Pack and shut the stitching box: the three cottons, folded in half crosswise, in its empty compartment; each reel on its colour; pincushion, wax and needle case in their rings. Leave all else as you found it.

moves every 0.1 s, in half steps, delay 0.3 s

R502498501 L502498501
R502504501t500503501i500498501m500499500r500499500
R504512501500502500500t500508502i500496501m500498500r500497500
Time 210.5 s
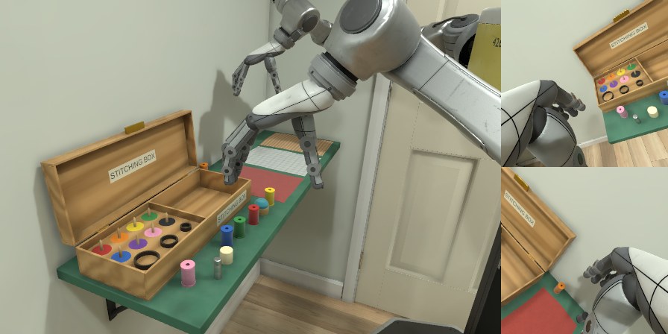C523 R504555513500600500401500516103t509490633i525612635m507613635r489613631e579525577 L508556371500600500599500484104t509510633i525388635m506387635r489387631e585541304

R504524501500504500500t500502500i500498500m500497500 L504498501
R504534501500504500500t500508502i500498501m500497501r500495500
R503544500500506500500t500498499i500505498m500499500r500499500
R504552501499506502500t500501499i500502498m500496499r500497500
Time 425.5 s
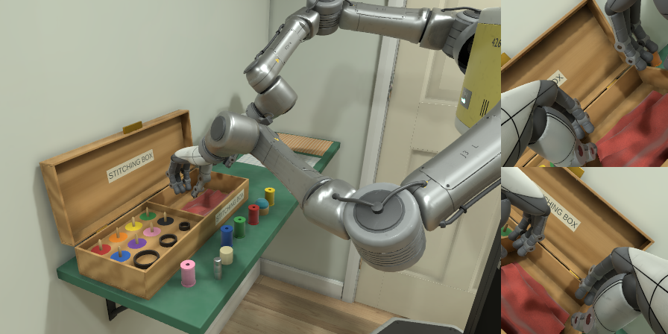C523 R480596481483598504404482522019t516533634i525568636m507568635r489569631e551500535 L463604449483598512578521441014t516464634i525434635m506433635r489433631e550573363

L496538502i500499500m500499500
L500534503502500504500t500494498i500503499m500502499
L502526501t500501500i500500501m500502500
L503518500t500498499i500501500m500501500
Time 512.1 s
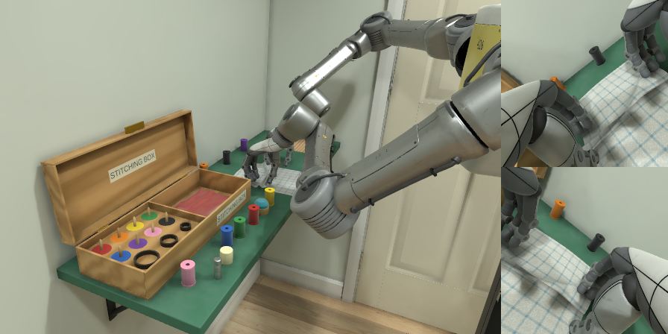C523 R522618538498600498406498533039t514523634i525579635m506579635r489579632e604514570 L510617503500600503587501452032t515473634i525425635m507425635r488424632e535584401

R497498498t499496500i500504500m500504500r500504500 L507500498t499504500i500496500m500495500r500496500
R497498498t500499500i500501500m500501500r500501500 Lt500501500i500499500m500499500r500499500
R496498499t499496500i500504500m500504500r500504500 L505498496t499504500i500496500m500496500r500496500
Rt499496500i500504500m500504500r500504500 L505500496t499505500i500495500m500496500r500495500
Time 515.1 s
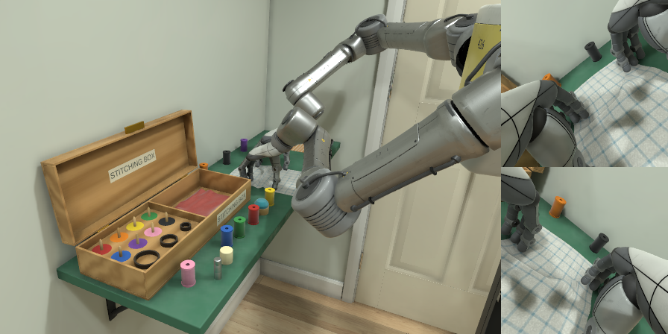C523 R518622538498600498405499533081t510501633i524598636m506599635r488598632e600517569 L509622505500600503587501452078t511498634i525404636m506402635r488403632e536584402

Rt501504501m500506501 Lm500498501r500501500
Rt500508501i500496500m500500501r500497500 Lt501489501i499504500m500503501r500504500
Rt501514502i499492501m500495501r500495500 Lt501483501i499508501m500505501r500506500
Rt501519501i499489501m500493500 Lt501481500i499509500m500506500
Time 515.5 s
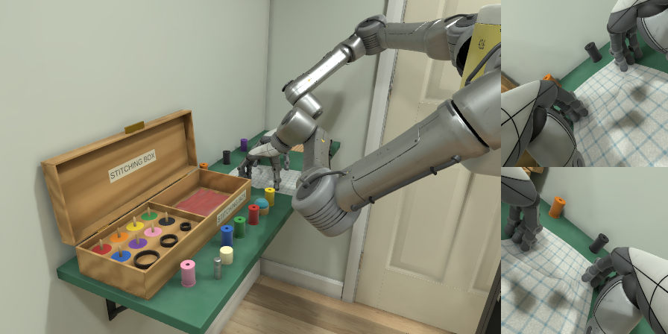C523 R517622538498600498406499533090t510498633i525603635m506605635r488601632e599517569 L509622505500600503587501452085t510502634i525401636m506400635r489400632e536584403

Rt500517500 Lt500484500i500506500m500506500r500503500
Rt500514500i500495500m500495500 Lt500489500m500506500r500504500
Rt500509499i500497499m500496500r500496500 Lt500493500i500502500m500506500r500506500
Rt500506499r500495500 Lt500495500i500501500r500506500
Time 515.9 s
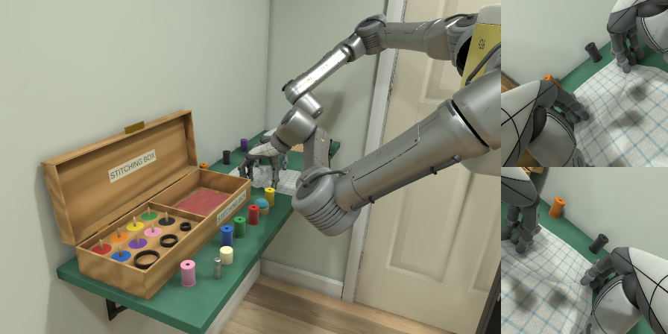C523 R517621538498600498406499533072t511508635i524593636m506599635r488596632e599516569 L509621505500600503587501452067t512491634i524410636m506405635r489406632e536584403

Rt500504499m500496500r500494500 Lt500497500i500500499m500504500
Ri500498500m500495500r500494500 Lt500498500i500499500
Rt500502500 Li500498500m500502500
Ri500499500r500497500 Lt500499499
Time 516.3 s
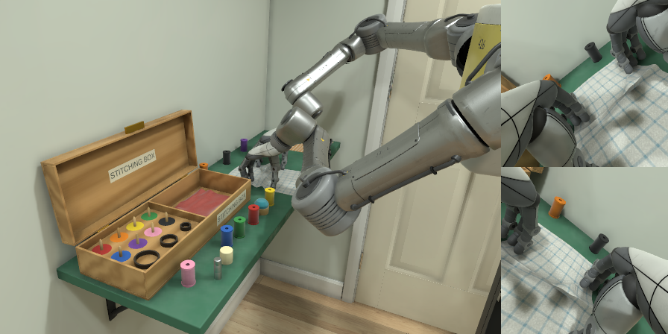C523 R517621538498600498405499533066t512511634i524590635m506596635r488591632e599516569 L509621505501600503587501452064t512491635i524412636m506408635r489413632e536584403

R504506498t500502500m500496500 L502506497
Lr499501500
R504508498502500501500 L501506496t500498500m500502500r499502500
Rt500500501i501502500m500498500r500502500 L501508496t500500501i501499500m500501500r500499500
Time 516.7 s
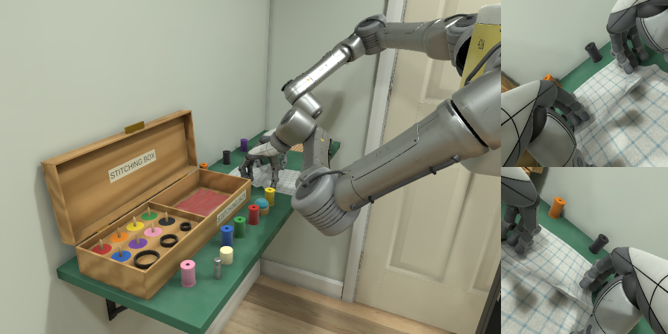C523 R517621538498600498405499533066t512510634i524589635m506595635r488587632e599517569 L508622505500600503587501452066t512492634i524410636m506408635r489413632e536584403

R504508498m500498500r500503500 Lt500499500r500496500
R502508497499500502500t499496500i500505500m500502500r500508500 Lt500502500i500495500m500497500r500490500
Rt500498500i500501500m500499500r500505500 L500508497502498501500t500501500i500498500m500499500r500494500
R502508497499502502500t499494500i500504500m500503501r500506500 Lt499504501i500496500m500496501r500494500
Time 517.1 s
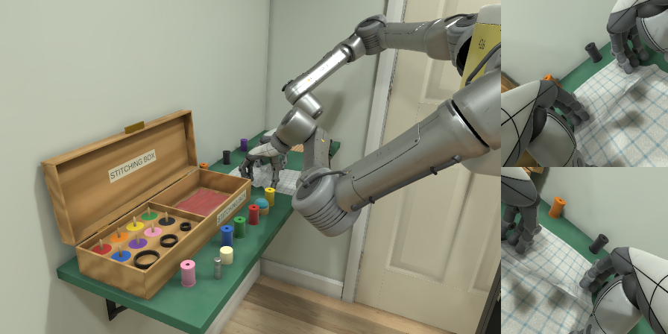C523 R517621538498600498406499533064t512511634i525591635m506593635r488588632e599517569 L509621505500600503587501452066t512491634i525409636m506407635r489413632e536584403

Rt499496500i500499500m500501501r500500499 Lt500501501i500500499m500498501r500499500
R504508495t499492500i500503500m500504501r500503500 L500508497t499505500i500497500m500494501r500497500
Rt499494500i500499500m500503501r500499500 Li500499500m500495500r500499499
R504510495499502502500t498490499i500503500m500507500r500503500 L500508497503498500500t499509499i500496500m500491500r500496499
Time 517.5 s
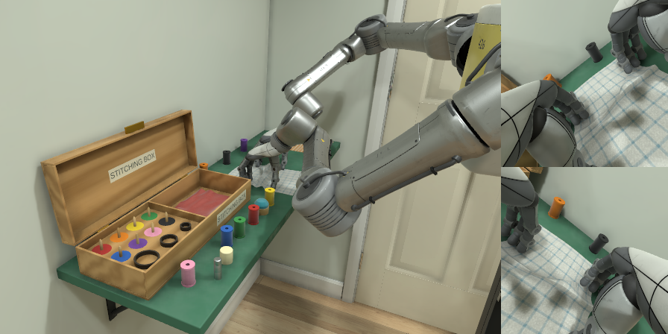C523 R517621538498600497406499533067t512510634i525594636m506593635r488595631e599517569 L508621505500600503588501452069t512491634i525406635m506406635r488405632e536584403

Rt499492499i500499500m500504500r500499500 Lt499506499i499500500m500494500r500499500
Rt498488499i500503500m500508500r500503500 Lt498510499i500497500m500492500r500497500
R505508494t497484499i500506500m501511500r500506500 L500508497t498514499i500494500m500488500r500495500
Rt497479498i500509500m501516500r500509500 Lt498515499m500487500r500495500
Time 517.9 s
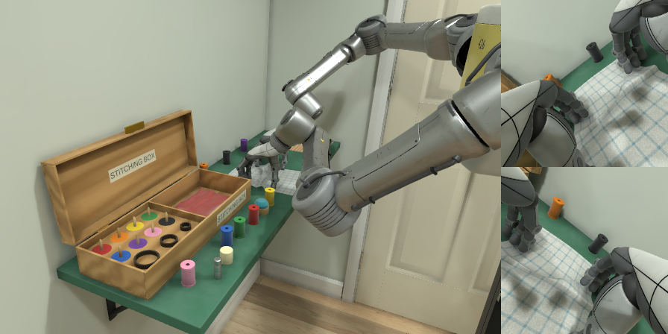C523 R517621538497600497406499534069t512509634i525595636m506595635r488596631e600517569 L508622505501600504588501453074t511493634i525403635m507403635r488402631e536584403

Rt496476497i500510500m501518499r500510500 Lt498515498m500490500
Rt497477493i500511499m500519498r500509500 Lt499509498
Rt499492498i500509499m500519499r500507500 Lt500499500i500501500m500498500r500501500
Rt501505503i500506499m500512499 Lt501488503i500505501m500504501r500505500
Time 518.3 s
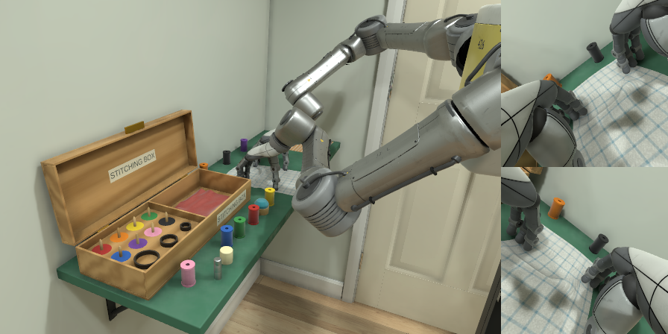C523 R518622538497600497406498534098t509490632i525604636m507605635r488605632e600517569 L508622505500600504588502453094t509507633i525397635m507395635r488397631e536584403

Rt501510504m500506499 Lt501480503i500508501m500506501
Rt501508503m500502500 Lt501478503i500508501m500506501
R498502499498500499500t501508502i500499500m500498500 Lt500481501
Rt501509503m499496501 Lt500485501r500501500
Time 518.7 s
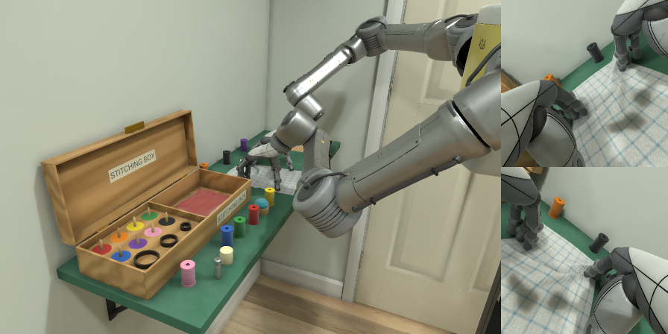C523 R518622538496600497406498534103t508484631i525613635m507622634r488612632e600518569 L508622505500600504588502453089t510504634i525402636m507396635r488401631e536584402

R501504498t501509503m499494501 Lt500488501
Rm500494502 L500508497t500493500i500499499r500502500
Rt501506502m500494501 Lt500496500i500497499m500504500
Rt500508502i500501500m500492501r501496500 Lt500498500
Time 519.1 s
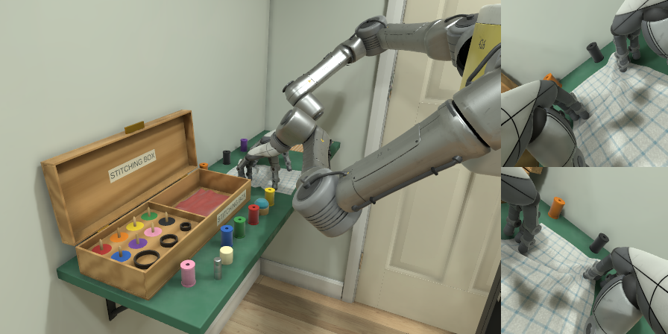C523 R517622538497600496406498534103t508488632i525610636m506620634r488612632e600518569 L508621505501600504588501453080t511498635i525406637m507397635r488402631e536584403

R501504498t500512503i500498501m500491501r501495500 Lt500498500i500497500r500502500
R501500498t500518504i500494502m500490502 Lt500499500
R501496498t500521504i500492502m500490502r500497500 Lt500499500m500503500
R500492497t500516503m500493501 Li500499500
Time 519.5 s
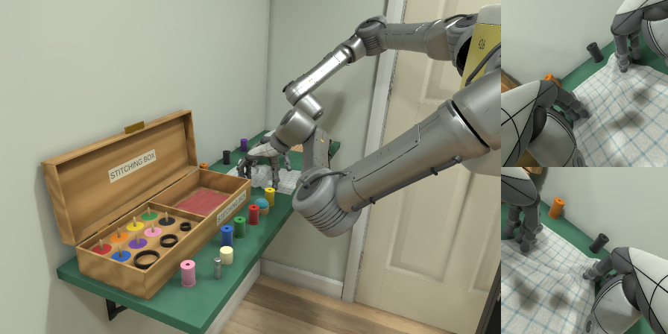C523 R517622538497600496406498534103t509490633i525609636m506616634r489609632e600517569 L508622505501600504588501453082t510499634i525403636m507397635r488404631e536584403

R498488499t499517502i500495501m500494500 Lt500499500
R497484498t499515501i500495501m500496500r500499500 Lt499500500
R497482498t498513500i500495500m500496500r500499500
R497486498t497479496i500515496m500502499r500501500 Lm500502501
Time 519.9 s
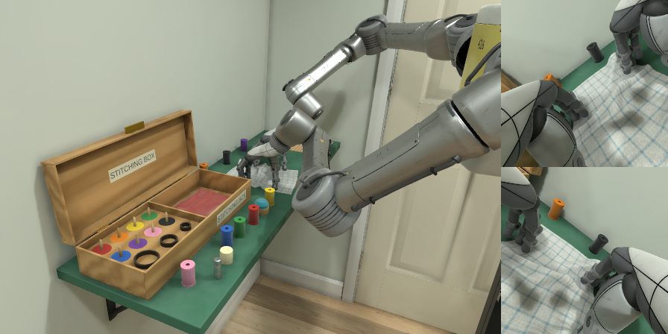C523 R517620538497600496406499534077t511509637i525599638m506606636r489606632e600516569 L508622505501600504588501453084t510500634i525402636m507398635r488405631e536584403

R498492496t497479496i500514496
Rt497483497i500508498m500500499r500501500 Li500499500
Rt499504500i500496501m500495500r500496500
Rt500499499i500499500m500501500r499500500
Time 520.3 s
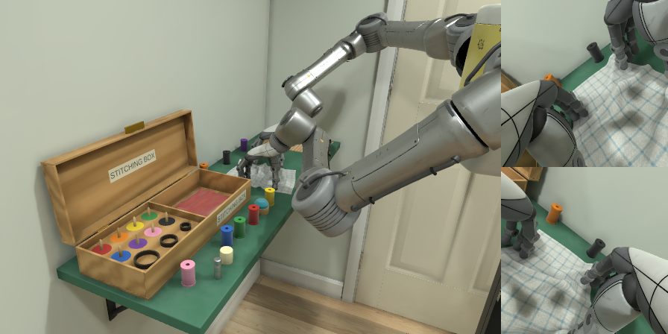C523 R516618538497600496406498534089t510501635i525607636m506605635r489606632e600515569 L508622505501600504588502453084t510500634i525402636m507398635r488405631e536584403

Rt500502500i500499500m500501501r500501500 L501498498
Rt500509501i500495501m500499501
Rt500520501i500489501m500495500
Rt500519500i500489501m500495500
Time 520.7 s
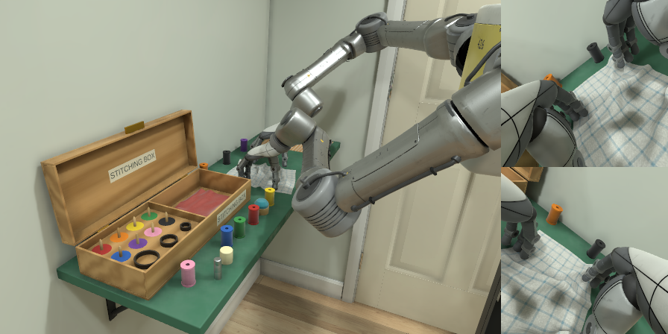C523 R516618537497600496406498534090t510499634i525606636m506604635r488606632e600515569 L508621505501600504588501453084t510500634i525401636m507398635r488405631e536584403

Rt499512499i500493500
R502494497t497480498i500510498m500506500
R505490496503500500500
R502490497t499491499i500501499m500496500r500492500
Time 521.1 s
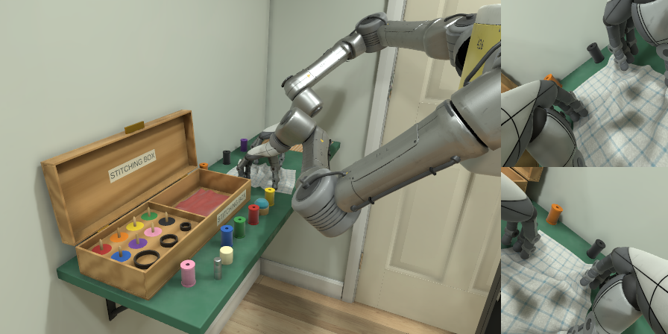C523 R516618537497600496406498534061t513519635i524594637m506599636r489606632e600515569 L508621505500600504588502453084t510500634i525401636m507399636r488405631e536584403

R498492496t500499500i500498500m500496500r500495500
R495492496500498500500t500501500m500499500r500499500
R495492496t500500499m500500499r499500500
R495494496t500507500i500496500m500497499r500496500
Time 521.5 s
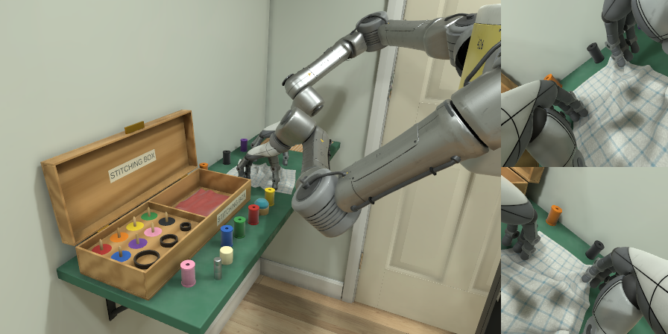C523 R516616537497600497406498534081t511502634i524600636m506600636r489601632e600514569 L508621505500600504588502453084t510500634i525401636m507399636r488405631e536584403

R496494495501500498500t500500499i500498500m500497500r500498500
R495494496t500502500i500497500m500496501r500496500
R497494498t500502500i500499500m500499500
R498496496t500511500i500496500m500498500r500497500
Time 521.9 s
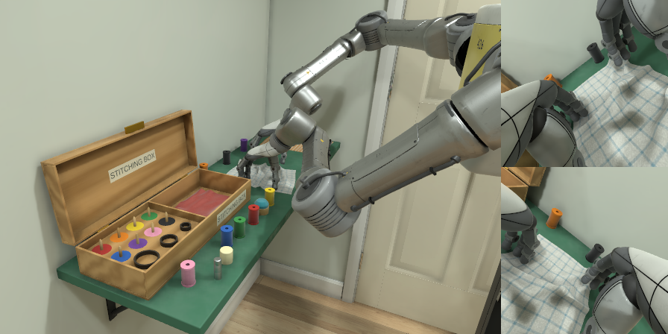C523 R515615537498600498406499533076t511505634i524598636m506598635r489599632e599513569 L508621505500600504588502453084t510500634i525401636m507399635r488405631e536584403

R500496497t500502500i500499500m500498500
R500496497t500502500i500499500r500499500
Rt499497500i500499500
hold
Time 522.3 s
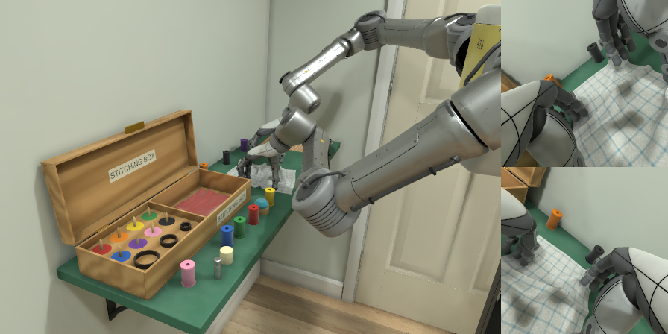C523 R514615537498600498406499533068t512511634i524595636m506595635r489596632e598513569 L508621505500600504588502453084t510500634i525401636m507399635r488405631e536584403

hold
R505498496502496501500
R509498494502494504500
R516500495503494510500
R520500493503492512500
R524502491503488515500
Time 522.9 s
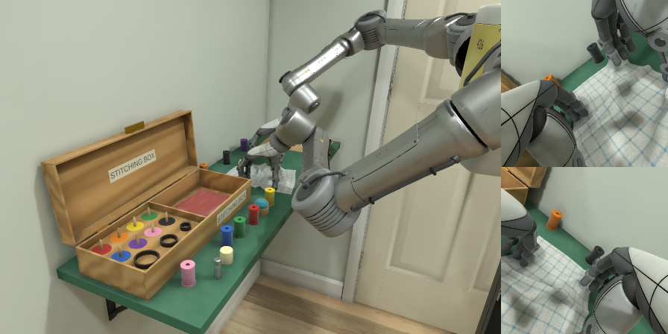C523 R515615537497600498405498531070t512508634i524594636m506594635r489595632e599513569 L508621505500600504588502453084t510500634i525401636m507399635r488405631e536584403

R524504491505488516500
R522510491503492512500
R516514492501494508500
R509516494
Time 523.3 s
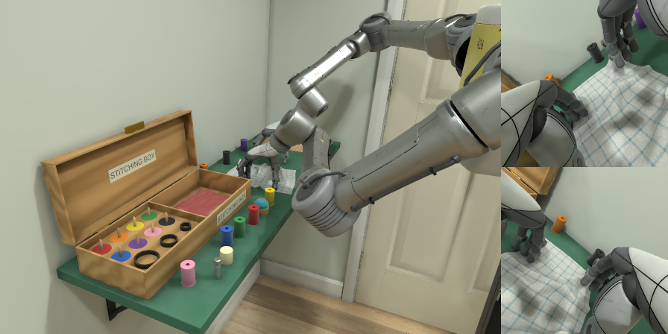C523 R518615536488599500404488524070t512508634i524594636m506594635r489595632e607516571 L508621505500600504588502453084t510500634i525401636m507399635r488405631e536584403

R506516495
R504512495502500501500
R504506495
hold
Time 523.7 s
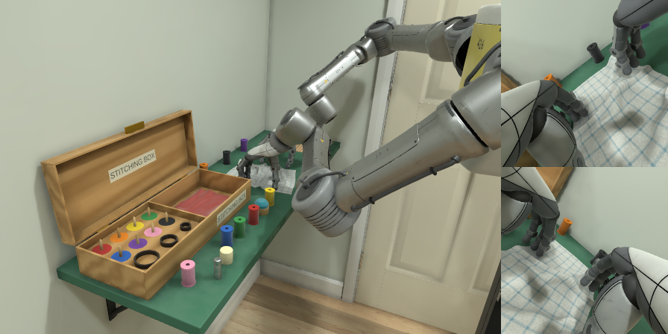C523 R521618535483598501404483521070t512508634i524594636m506594635r489595632e609519572 L508621505500600504588502453084t510500634i525401636m507399636r488405631e536584403

Rt500499500
hold
hold
R502500497t500498500
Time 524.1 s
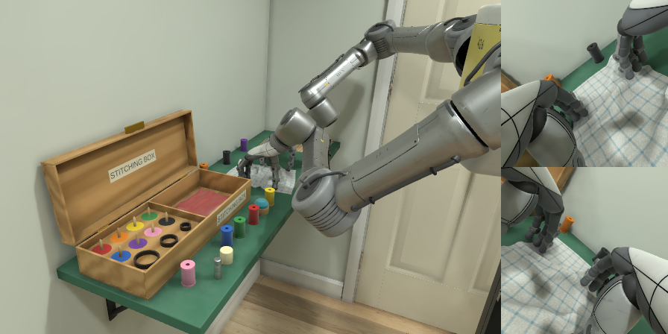C523 R521620534482598501404483521069t512509634i524594636m506594635r489595632e609520572 L508621505500600504588502453084t510500634i525401636m507399635r488405631e536584403

R504502495
R508502493
R512502491t500497500
R516502492t499496500
R518502493t499495500
R519504492t499494500
R519504492t499493500
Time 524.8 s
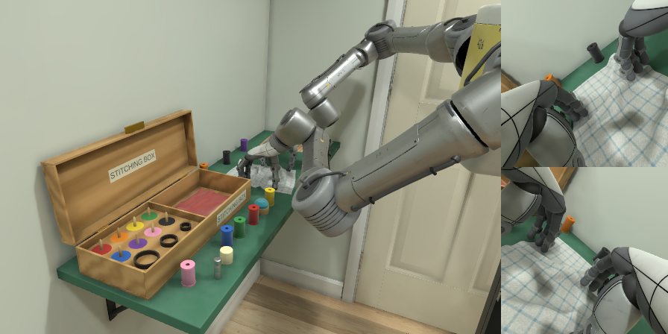C523 R523620534482598501404482520067t512510634i524594636m506594635r489595632e610520572 L508621505500600504588502453084t510500634i525401636m507399635r488405631e536584403

R520504490t499491500
R520506490t498490499
R520506490t498489499
R517504491t498488499
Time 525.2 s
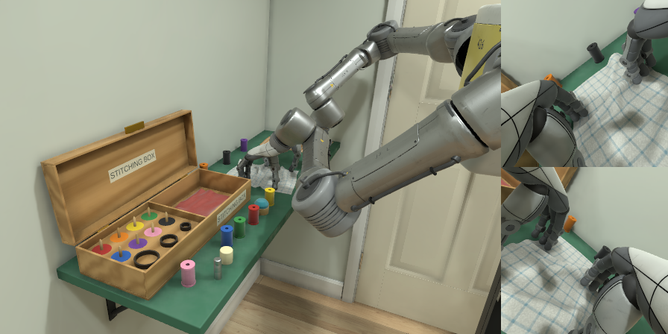C523 R526620533482598501404482520065t512512634i524594636m506594635r489595632e612521572 L508621505500600504588502453084t510500634i525401636m507399635r488405631e536584403

R515504494t498487499
R512504494t498487499
Rt498487499
Rt498487499
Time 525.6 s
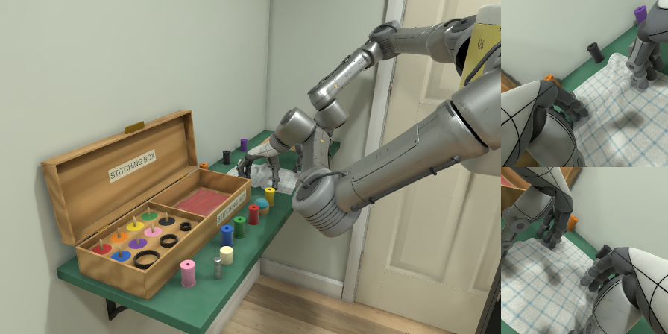C523 R529620531482598501404482520067t512511634i524594636m506594635r489595632e614521573 L508621505500600504588502453084t510500634i525401636m507399635r488405631e536584403

hold
hold
hold
R506500499t499491499e513518500
R506496499t499493500m500499500r500499500
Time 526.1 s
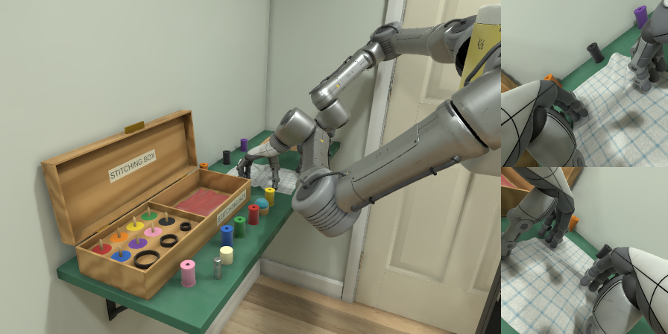C523 R529620531482598501404483521071t511507634i524594636m506594635r489595632e615522573 L508621505500600504588502453084t510500634i525401636m507399635r488405631e536584403

R502488501500500500500t500502501i500499500
R494484501500500497500i500497500m500498500r500497500
R488488503499500494500t501505500i501496500m500497500r500497500
R481496508499500492500t501504500i501496500m500496500r500496500
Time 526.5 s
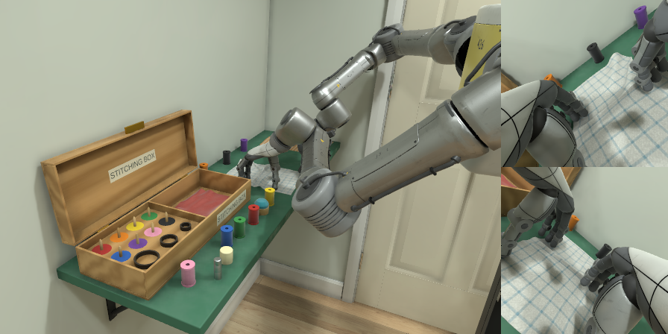C523 R530619531483598501404483521076t511502634i524594636m506594635r489595632e617522573 L508621505500600504588502453084t510500634i525401636m507399635r488405631e536584403

R477498510497502490500t501503500i500496500m500496500r500496500
R479498511497502490500t501505500i500496500m500495500r500495500
R480498510497500490500i500496500m500496500r500496500
R480498510497500490500t501505500i500495500m500495500r500495500
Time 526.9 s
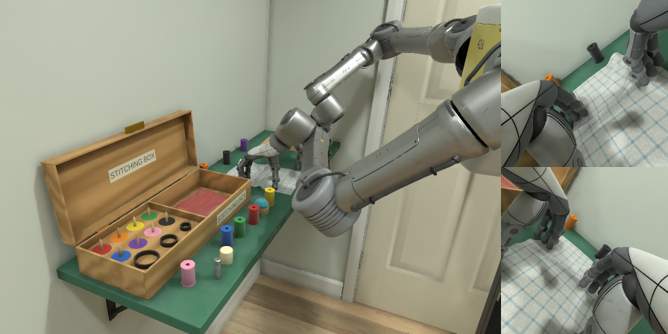C523 R526618533489599500403489521065t512508634i525589636m506589635r489590632e613520572 L508621505500600504588502453084t510500634i525401636m507399635r488405631e536584403

R478498509499502492500t501505500i500496500m500496500r500496500
R480498510500502490500t501506500i500495500m500495500r500495500
R479498511498500489500i500496500m500496500r500496500
R477498510497500490500t501504500i500495500m500496500r500495500
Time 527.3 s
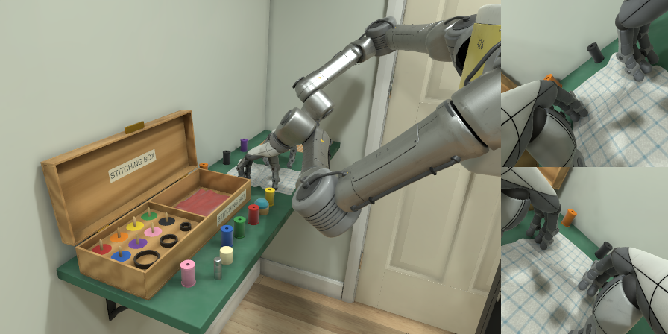C523 R522618535495600498403496522053t513514634i525583636m506583636r489584632e607517571 L508621505500600504588502453084t510500634i525401636m507399635r488405631e536584403

R481502508499500492500t501504500m500497500
R485506506498502493500t501504500
R490512500t501504500
R497516498i500498500m500499500
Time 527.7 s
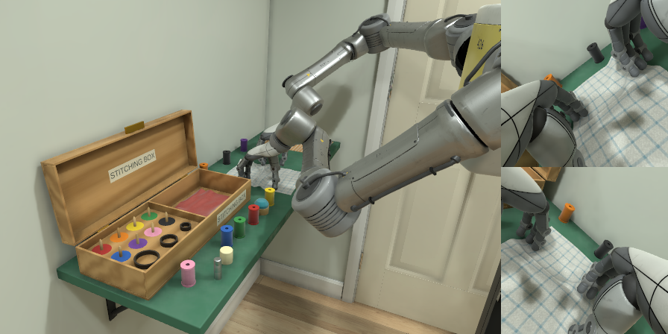C523 R518619538503600497403504522042t513520634i525578636m506578635r489578632e602515570 L508621505500600504588502453084t510500634i525401636m507399635r488405631e536584403

R501516496t500507499i499493499m500496499r500494500
R501510496t500501500i500501500m501500500r500500499
R504508495501500498500r500502500
Rr500503500
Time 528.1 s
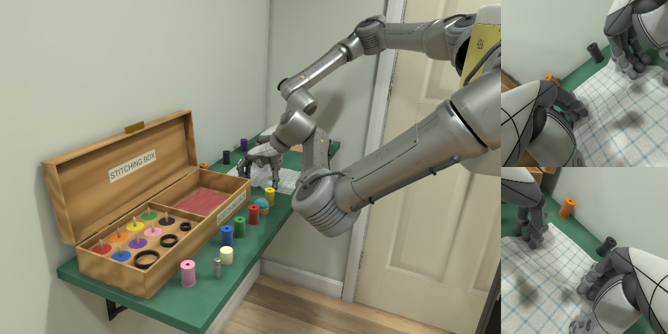C523 R516621538504600496403505523034t514525634i525575636m506576635r489576632e599517569 L508621505500600504588502453084t510500634i525401636m507399636r488405631e536584403

Ri500503500m500502501
Rm500502501
Rt500502500i500501500m500500501r500498500
R505506496t500504499i500499500r500495500
Rt500501500i500501501r500499500
R508506496t500502501i500498501m500497501r500499500
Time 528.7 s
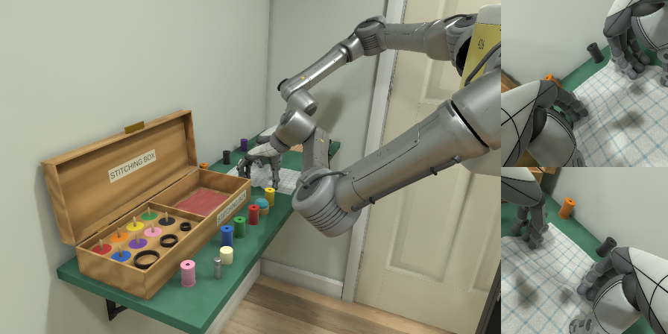C523 R516621538504600497403505523035t514524634i525576635m506576634r489578631e599517569 L508621505500600504588502453084t510500634i525401636m507399636r488405631e536584403

R511506496498500496500t500503500i500499500m500500501r500498500
R511506496t500500501i500499500r500498500
R511508496499500494500t500502500i500495500r500496500
R511508496t501504500m500499500
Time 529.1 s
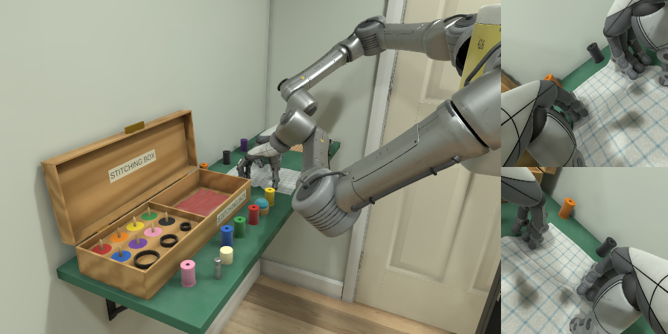C523 R516621538504600497403505523033t515527634i525576636m506576635r489575631e599517569 L508621505500600504588502453083t510500634i525401636m507399635r488405631e536584403

R512508497499500494500t501506500i500494500m500499500r500496500
R512508497t501505500i500495500m500499500r500497500
R512508497498500493500t500503499i500496499m500497500r500499500
R512508497t501509497i499492498m500494499r500499500
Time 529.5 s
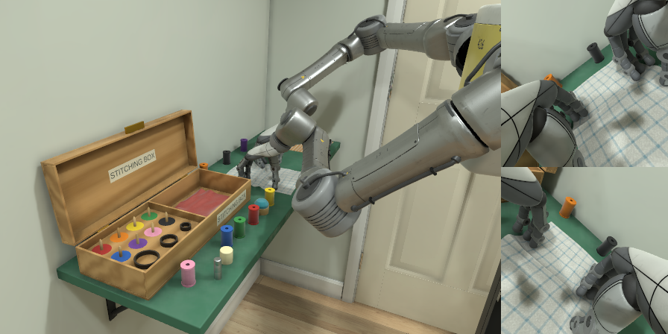C523 R517621538505600497403506523028t515531634i525572636m506579635r489570631e599517569 L508621505500600504588502453083t510500634i525401636m507399635r488405631e536584403

Rt501515495i499489497m500491499r500499500
R511508496t501513496
Rt499493503i501502501m500503501r500499500
Rt498491503i501503501m500501501
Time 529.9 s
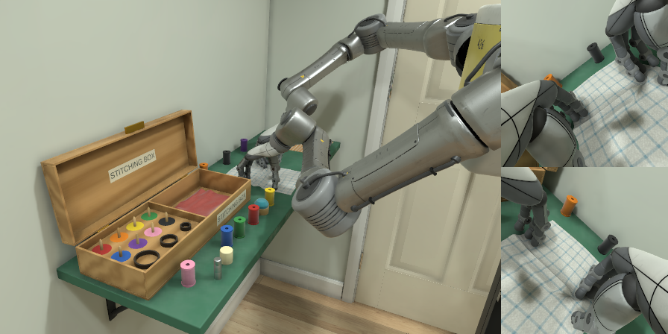C523 R518621538507600496403508523017t517539633i524565635m507579635r489568631e599516569 L508621505500600504588502453083t510500634i525401636m507399635r488405631e536584403

Rt499500500i500498500m500498500r500499500
R504506498500500497500t501512496i499493498m500496500r500499500
Rt501512496i499493498
Rt499494502i500502501m500502501
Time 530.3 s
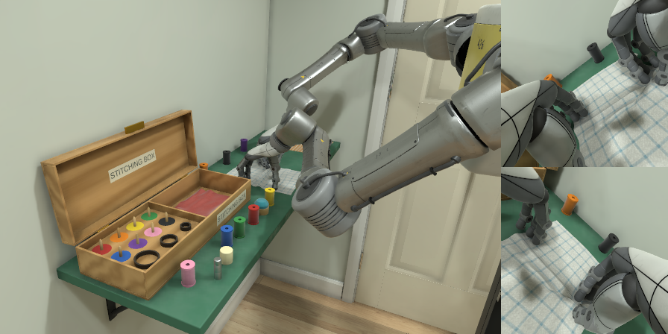C523 R518621538508600496403509523015t517539633i525564635m507576634r489567631e599516569 L508621505500600504588502453083t510500634i525401636m507399636r488405631e536584403

Rt498497501i500500501m500500501
Rt499505499i499496499m499498501
R501498498500500500500t500510497i499495498m499497500 L501498498
Rt500508497i499495498m500496500r500499500
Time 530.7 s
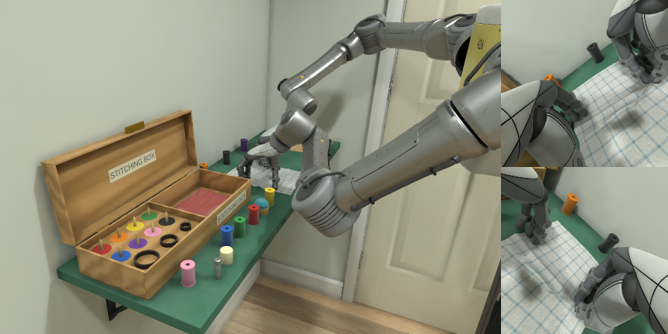C523 R518621538508600496403509522007t518544632i524560634m507575634r489566631e599516569 L508621505500600504588502453083t510500634i525401636m507399635r488405631e536584403

Rt500506498i500495499m500497500r500498500
Rt499506498i500495498
Rt500506498i499494498m500498500r500498500
Rt500505498i499494498r500498500
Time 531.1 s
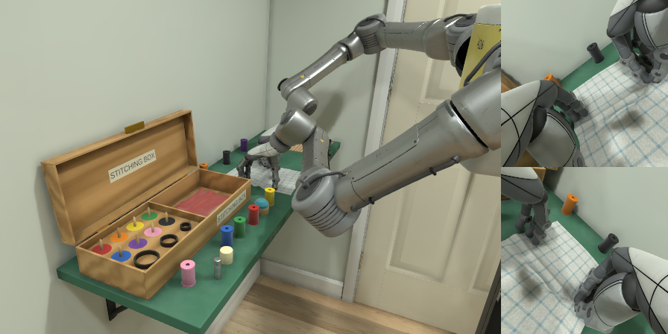C523 R518621538508600496403509522001t519549631i524559634m506572634r489565631e599516569 L508621505501600504588502453083t510500634i525401636m507399636r488405631e536584403

Rt499500500i500497499m500500501
R501498496t499497502i500498500m500502501
R502498494500500497500t499496502i500499500
Rt499496501r500499500
hold
Rt499498501r500499500
